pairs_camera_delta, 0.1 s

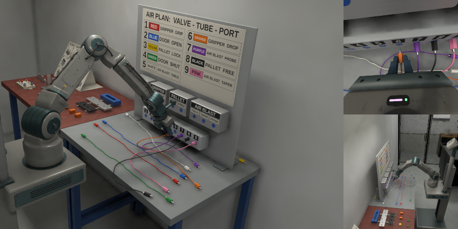R -15 92 1657, 29 68 67, 67 35 -65, 15. Base. Camera 1686, 8 -91 -40

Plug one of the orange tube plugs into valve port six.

position x=+1 y=-1 z=+1 grip=-14 | base forward=+0 left=+0 turn_left=+0.0
